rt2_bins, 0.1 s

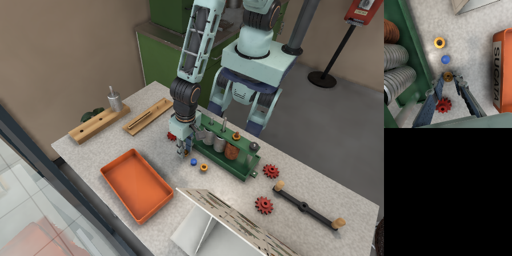R 497 1 36, 1 0 -100, 100 -5 1, 29. Base. Camera 857 280 671, -55 -38 -75, -60 80 2

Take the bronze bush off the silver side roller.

0 128 128 128 128 128 128 181 128 128 128
